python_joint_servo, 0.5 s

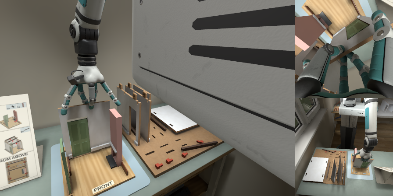R joints -20 55 90 2 36 15, 601 204 233, -1 2 -100, 100 5 -1, 4, tips 0 -11 146, 89 -29 145, 6 8 146, -6 8 146, -97 -32 142. Torso joints 934. Base. Camera 58 258 469, 82 -45 -36, -46 -89 5
arm.servo_j([-0.349, 0.955, 1.569, 0.037, 0.621, 0.265])
arm.gripper.move(0.004)
arm.move_thumb(0.000, -0.011, 0.146)
arm.move_index(0.089, -0.029, 0.145)
arm.move_middle(0.006, 0.008, 0.146)
arm.move_ring(-0.006, 0.008, 0.146)
arm.move_little(-0.097, -0.032, 0.142)
torso.move(0.934)
base.move(0.000, 0.000, 0.000)

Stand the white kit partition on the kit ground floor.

arm.servo_j([-0.351, 0.969, 1.561, 0.038, 0.615, 0.266])
arm.gripper.move(0.011)
arm.move_thumb(0.002, 0.014, 0.128)
arm.move_index(0.090, -0.029, 0.145)
arm.move_middle(-0.005, -0.013, 0.130)
arm.move_ring(0.005, -0.012, 0.130)
arm.move_little(-0.099, -0.032, 0.140)
